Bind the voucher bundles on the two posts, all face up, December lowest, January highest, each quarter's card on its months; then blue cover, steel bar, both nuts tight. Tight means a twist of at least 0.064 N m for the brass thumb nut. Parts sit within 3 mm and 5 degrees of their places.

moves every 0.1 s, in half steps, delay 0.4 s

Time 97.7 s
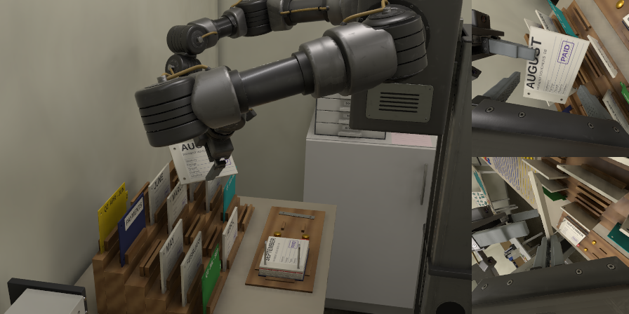C521 R486626594534568436468573560005e512561674 L482627580468573560534568435110e479566479

L490518514
L496512508500500500500
L499506506
hold
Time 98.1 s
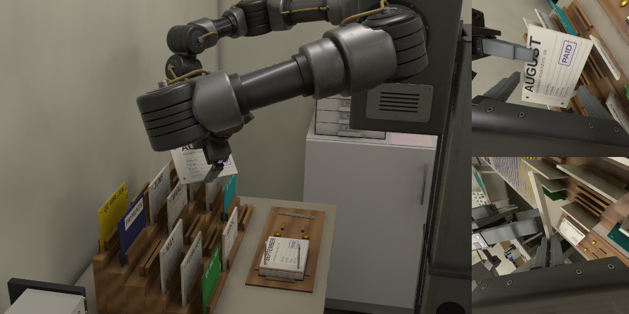C521 R486626594534568436468573560005e512561674 L480630583468573560534568435110e479569480

L500500503
L500500500500500500486
hold
hold
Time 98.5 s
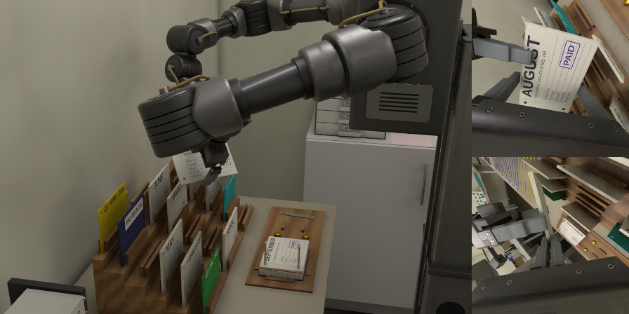C521 R485626594535568436468573560005e512561674 L479633584468573560534568435110e480572482

hold
hold
hold
R500500500500500500524
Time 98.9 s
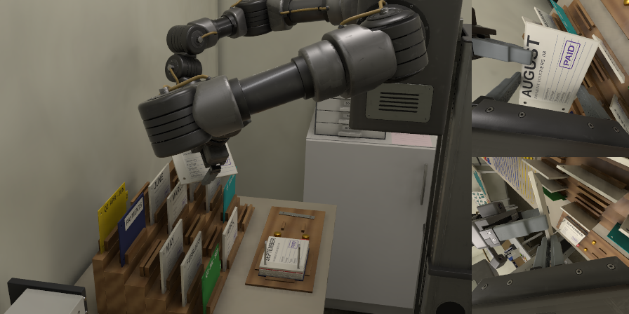C521 R485626594535568436468573560005e512561674 L479633584468573560534568435104e480572482

hold
hold
hold
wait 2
R497490510 L507504500499498498500
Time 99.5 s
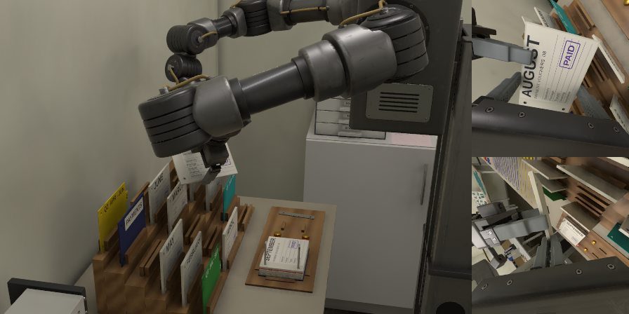C521 R485626594535568436468573560012e512561674 L479633584468573560534568435104e480572482

R487472526 L516512498495492493500
R481464546503496505500 L529522496493486490500e492496537
R483472559508488511500 L540532494491480487500e491494553
R488488560512480516500 L547536494487478485500
R494506551514474517500 L547536494486478483500
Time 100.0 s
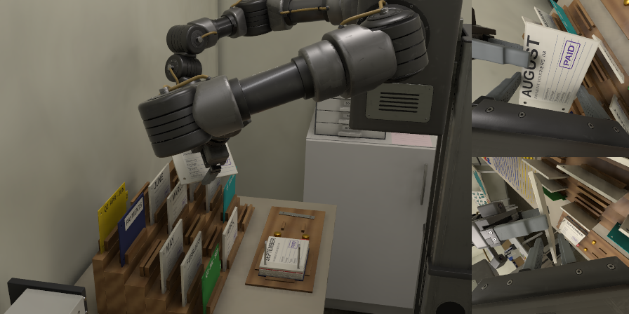C521 R485625595535568436468573560029e512560674 L479633584468573560535568435104e480572482

R498518543517474520500 L546538492486478483500
R500522542518474522500 L549540490486476483500
R500522542515474521500 L550538491486476483500
R500520542515472521500 L551536493487476482500e505488580
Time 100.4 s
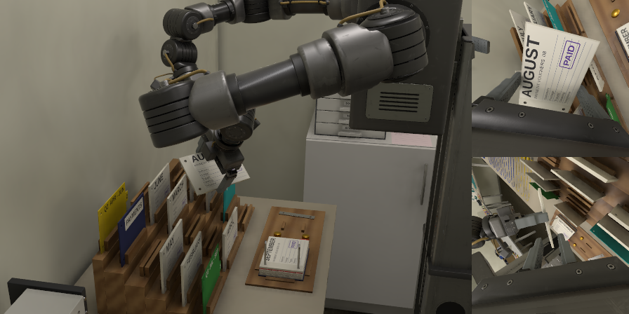C521 R482620606534574442458567561029e512551676 L487640583468580551549560437104e478571493

R500520542517472520500 L551536493487476482500e506472584
R498520543518474522500 L551536493486478483500e509476582
R497520541516474523500 L550538491486478483500e515494570
R497518541515474521500 L550536491488476484500e517496562
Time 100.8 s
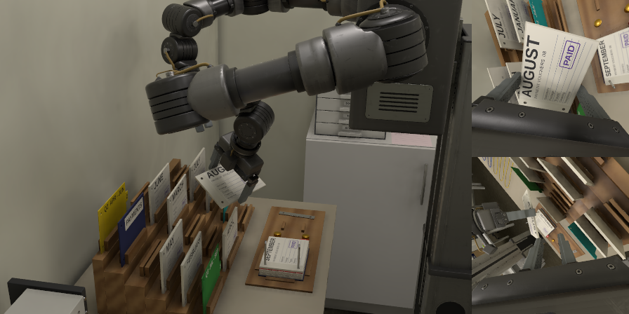C521 R481624615532585457437553557029e511545675 L497648581471588538567546442104e479572509

R497520541517474520500 L553536492488476484500e519500558
R497520541518474522500 L553536492487478482500e522514545
R497518541516474523500 L551536493487478482500
R497518541515474521500 L551536493487476482500
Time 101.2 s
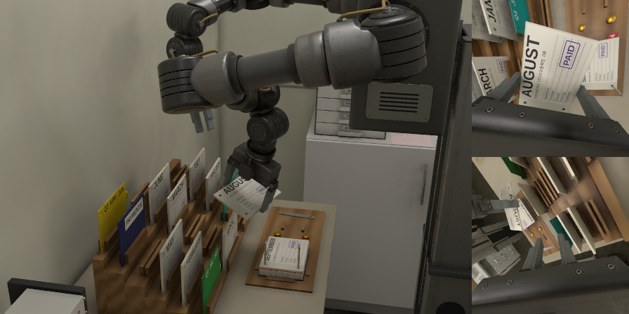C521 R481628624524593473419535547029e512541676 L508656580478594524581532451104e480569525

R492530540516474518500 L553536492487476482500
R482548537516476518500 L551534493488478484500
R479560529510484515500 L543528494489482488500
R477558516506492508500 L534522496490486490500
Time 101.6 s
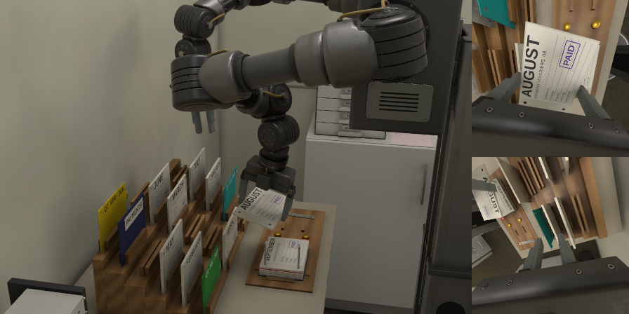C521 R480633633513598488407516533029e513539678 L519664579487598513591517463104e485572535

R483542507 L520512498495492493500
L508504497
R500504500 L503500498
L502500499500500500500
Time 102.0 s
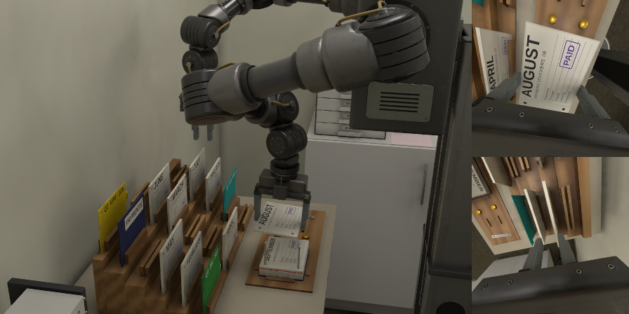C521 R477642641501600499402501518029e514542679 L530671577497600502598504478104e489580539

hold
hold
R500514500 L497500485
R502530499 L495502469500498497500
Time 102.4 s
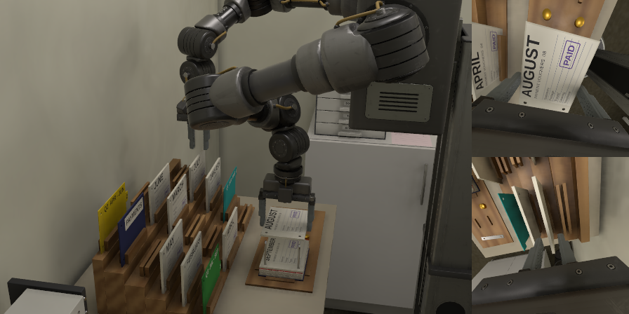C521 R474647642500600500401500517029e512546677 L533673577500600500598500482104e491582540

R502536496 L496504473
R502530496 L497506490500500500500
R502518499 L500508500
L502512503
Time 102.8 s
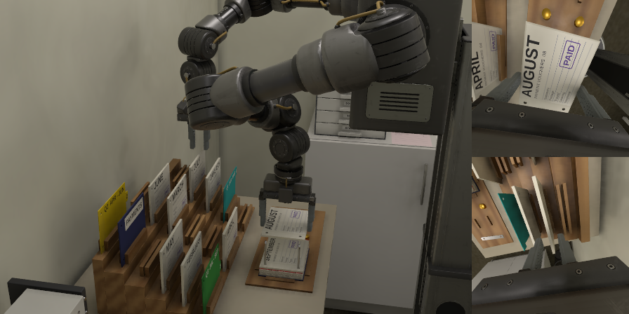C521 R475648642500600500402500517029e512546677 L533673576500600500598500482104e490582539

L501526502
L500540500e509522496
L500554497e513530494
L500558500
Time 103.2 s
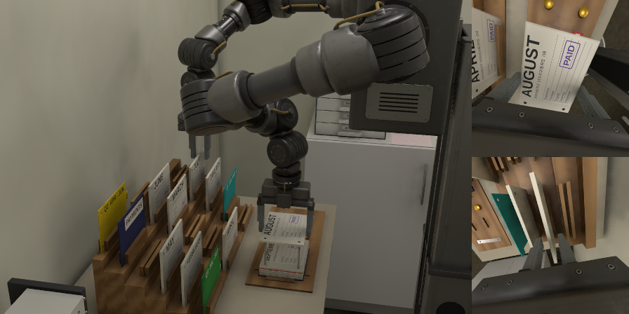C521 R475655641500600500401500517029e512551676 L532674572500600500598500482104e489583535

L500548500
L500532500
L500514500
L502504499
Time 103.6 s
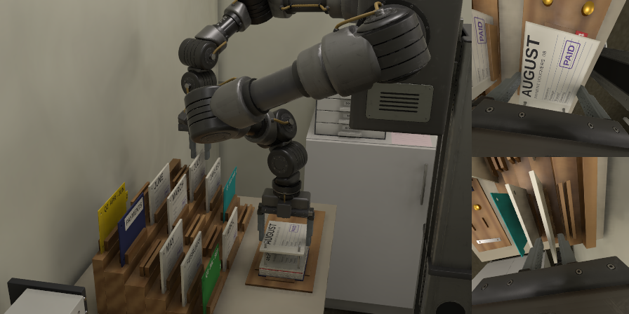C521 R475655641500600500402500517029e512551676 L532683573500600500598500482104e491588535

hold
R500500500500500500471 L500500500500500500510
hold
hold
